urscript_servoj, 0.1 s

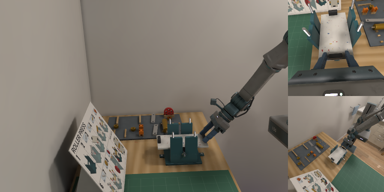R joints -47 41 -53 139 150 35 54, 538 -15 96, 68 -9 -73, -13 -99 0, 55. Torso joints 520. Base. Camera 941 1141 753, -11 -93 -35, -99 13 -4
servoj([-0.8218, 0.7220, -0.9265, 2.4270, 2.6216, 0.6192, 0.9364])
rq_move(126)
set_torso([0.520])
set_base([0.000, 0.000, 0.0000])

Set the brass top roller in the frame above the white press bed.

servoj([-0.8260, 0.7080, -0.9320, 2.4280, 2.6146, 0.6082, 0.9355])
